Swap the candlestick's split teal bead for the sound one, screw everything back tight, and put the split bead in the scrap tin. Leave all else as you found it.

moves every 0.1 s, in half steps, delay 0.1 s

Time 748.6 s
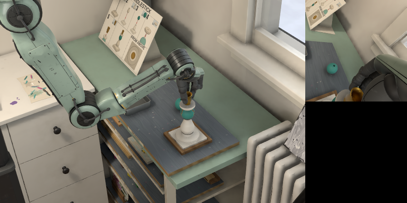C538 R518783615500600500530500595022t520535649i531576650m508576650r487552568e435753564

R498498499499414502500
R498498499499420502500
R500498500500434503500
R498498499502460501500
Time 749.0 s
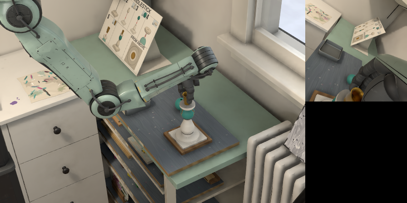C538 R518783615501600500474500597022t520535649i531576650m508576650r487552568e451746568

R498498499500484500500
hold
hold
R498500499500506500500t500509498i499495499m500495498
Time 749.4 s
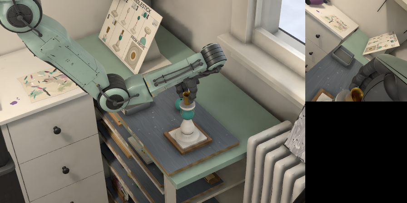C538 R518783615500600500450500587022t520535649i531576650m508576650r487552568e456743570

R498500499500516500500t500502500i500499500m500499500
R498498499500546500500t500499500i500501500m500501500
R498500499500574500500
R498500499500584500500t501499500i500501500m500500499
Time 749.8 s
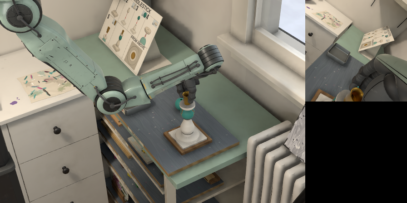C538 R518783615500600500459500591024t519534649i531577650m508577651r487552568e452745568

R500500500500588500500i500502500m500500499
R502500501500586500500t501497500i500504500m500502500
R500500500500580497500m500503500
R500500500500578497500i500501500
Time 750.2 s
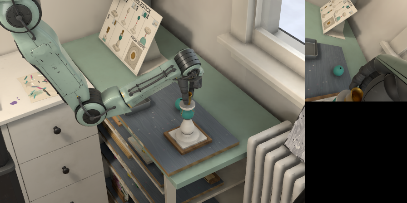C538 R518783615499600500528501596028t520532649i531579650m508579650r487552568e436753565

R500500500500576497500m500502500r500498504
R500498500500572497500i499500500r500497507
R500498500500568497500t499500500r500497508
R502500501500568497500m500500499r500499506
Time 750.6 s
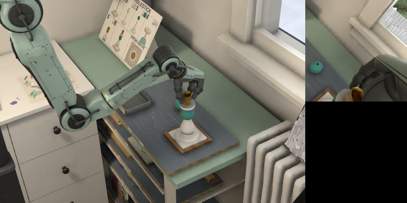C538 R518783615499600500576501566032t520530649i531581650m508582650r487550571e423756564

R502500501500568500500r500499505
R502498501500566500500
R500498500498566499500
R500500500498570499500r500500501
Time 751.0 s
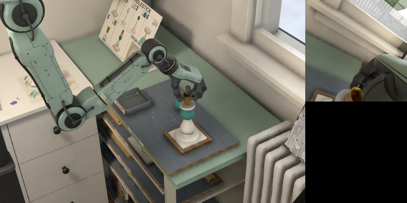C538 R518783615499600501598501520032t519530649i530581650m508582649r487548579e420757566

R502500501498572499500
R502498501498574499500
R500500503497578500500
R500500503497582500500
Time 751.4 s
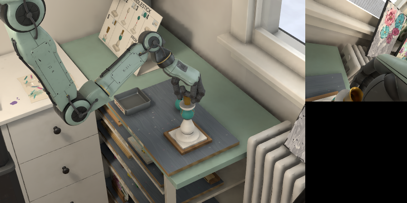C538 R518783615500600501596500473032t519530649i530581650m508582649r487548580e423756572

R502498501498578499500
R502498501500570500500
R500498500499546502500
hold
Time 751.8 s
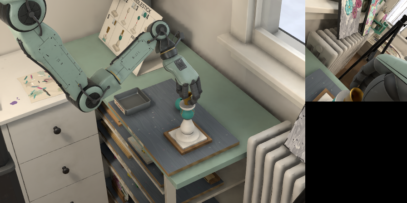C538 R518783615501600501565500424032t519530649i530581650m508582649r487548580e433751583

R500498500
hold
Rt500502500
Rt500505500i500496500m500496500
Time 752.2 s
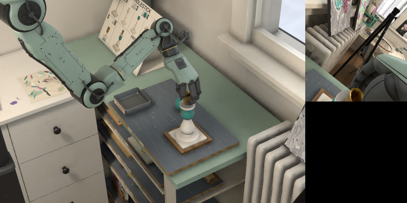C538 R518783615500600500554500416032t519530649i530581650m508582649r487548580e435749584

R502500501500498500500t500506500i500493500m500493500
Rt500501500i500496500m500491500
R501500498500496500500i500495500m500496500
R501500498500490500500t501506498i500498499m500500499
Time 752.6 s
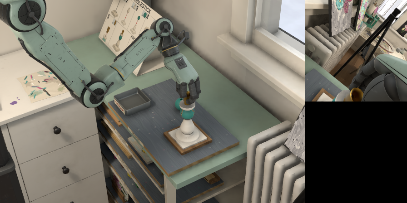C538 R518783615500600500555500416025t519532649i531577650m508577650r487548580e435749584

R500500500500484500500t502513497i500497499m500499498r500500497
R500500500500462500500t501515497i499497499m500498499r500500496
R500500500500434500500t501515497i499496499m500496499
R501498498501422498500t500515496i499494498m500495498r500500496
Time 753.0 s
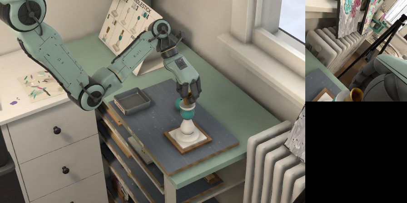C538 R518783615500600500568500426023t520534649i531576650m508577649r487548577e432751581

R502500497501420498500t500515496i499493498m500494498
R502500497501422498500r500500497
R501500498501426498500r500501497
R501498498501430498500r500501497
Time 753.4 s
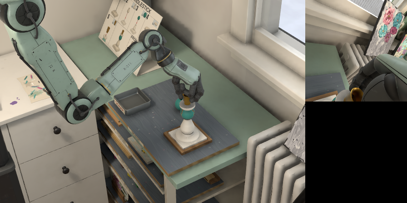C538 R518783615500600499597500477022t520534649i531576650m508576649r487548573e423756571

R501498498503432500500
R501500498503432500500t499515496r500501497
R501500498501432498500
R501498498500434500500
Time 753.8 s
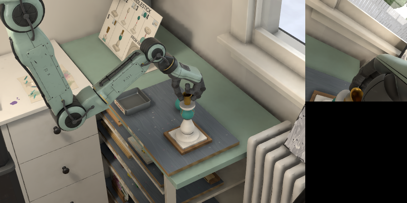C538 R518783615500600500596500529022t520535649i531576650m508576649r487549570e420757565

R501498498500432500500r500502499
R501500498503430500500
R501500498502430501500
R501498498502428501500
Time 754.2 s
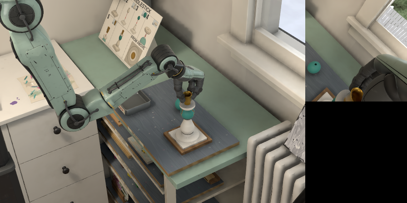C538 R518783615500600499574500568022t520535649i531576650m508576649r487551568e424756564

R503500500502422501500
R503500500500418500500
R503498500500416500500
R503498500500412503500
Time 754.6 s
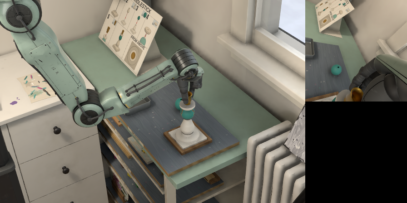C538 R518783615501600500526500597022t520535649i531576650m508577650r487552568e438752565

R502498501500418503500t498514496
R500498500499430502500
R500498500500452500500
hold
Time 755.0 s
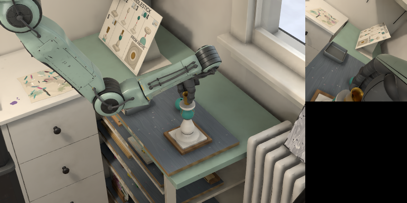C538 R518783615500600500459500591022t520535649i531576650m508577650r487552568e454744569

hold
hold
R502498501499504502500t499506498i500497499m500497499
R502498501499514502500t501500500i500501500m500499500
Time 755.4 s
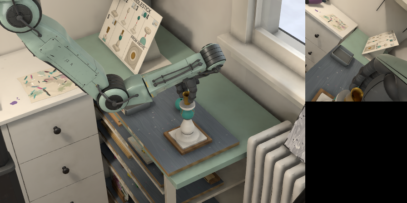C538 R518783615500600500451500587022t519535649i531576650m508577650r487552568e456743570

R500500500500542500500t500499500m500501500
R500500500501570498500
R498500499500584500500t501500500i500501500m500501500
R498500499500588500500t500499500i500501500m500502500
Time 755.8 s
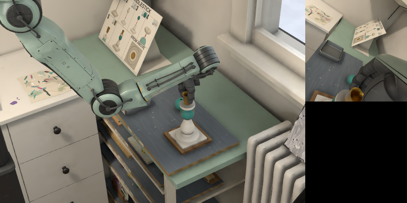C538 R518783615500600500480500598026t519533649i531578650m508578650r487552568e449747567

R500500500501584498500t500497500i500503500m500503500
R499502502500580497500
R499502502498576499500t500499500m500502500r500499503
R497500500500572500500r500497507
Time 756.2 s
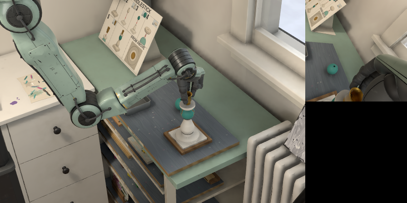C538 R518783615500600500543500590031t519531649i531581650m508581650r487552568e432754564

R498500499500570497500r500497508
R500502500498570499500r500498507
R500502500498568499500r500499505
R500500500498566499500
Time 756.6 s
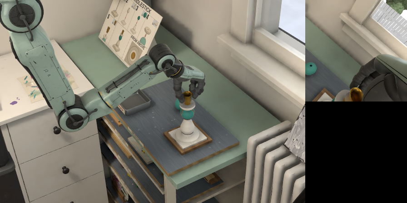C538 R518783615499600500584500555032t519531649i531581650m508582650r487549576e422757564

R499500502498566499500r500500502
R499502502498566499500
R500502500497570500500
R500502500499572502500
